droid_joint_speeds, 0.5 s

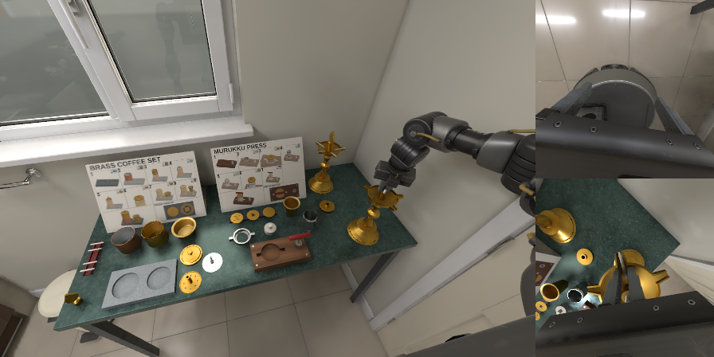R joints 83 56 -97 71 -69 -9 -40, 576 -554 1045, 17 -12 -98, -59 -81 0, 13. L joints -16 10 -28 24 1 1 -73, 14 312 523, 11 -2 -99, 97 -21 11, 110. Torso joints 924. Base. Camera 131 -18 1624, 71 -16 -69, -22 -98 0

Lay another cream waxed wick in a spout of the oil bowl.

[0.18, 0.07, 0.06, 0.16, -0.20, -0.03, 0.03, 0.88, 0.00, 0.00, 0.00, -0.01, 0.00, 0.01, 0.00, 0.00, 0.000, 0.000, 0.000, 0.000]
